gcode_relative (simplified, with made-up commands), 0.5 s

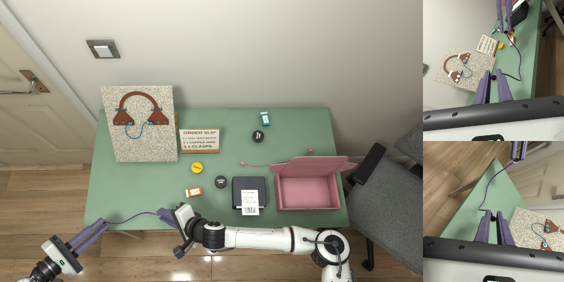R 502 189 140, 37 63 -68, 72 28 64, 14. L 480 384 156, 67 -67 -32, -66 -33 -68, 14. Base. Camera 335 39 1165, 38 -3 -92, -7 -100 0

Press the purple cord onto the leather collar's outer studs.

T1 G91 G1 X0.5 Y2.3 Z1.7 A-1.3 B-1.6 C2.5 S0.4
T2 G91 G1 X2.1 Y-2.2 Z0.8 A1.6 B-2.0 C-2.6 S0.0
